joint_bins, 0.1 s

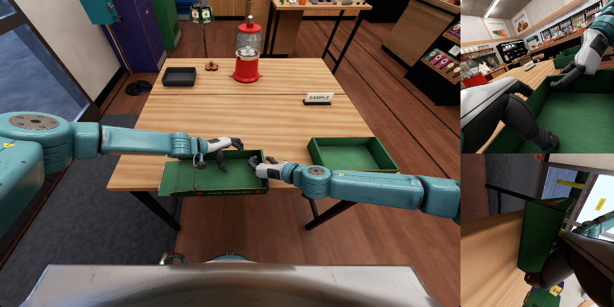R joints 56 50 -95 112 -16 -25 1, 471 -119 902, 87 2 -49, -10 99 -14, 31, tips 15 24 124, 22 70 125, 4 70 125. L joints 79 26 -116 84 46 0 59, 482 -11 889, -10 -46 -88, -72 65 -26, 90, tips 17 5 123, 20 -95 127, 4 -106 125. Torso joints 376. Base. Head 0 54. Camera 119 0 1423, 59 0 -81, 0 -100 0

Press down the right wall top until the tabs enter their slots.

134 131 126 134 139 127 128 99 128 128 128 128 129 128 128 129 128 128 128 128 128 128 128 128 240 128 128 128 128 128 128 128 128 128 128 128 128 128 128 128
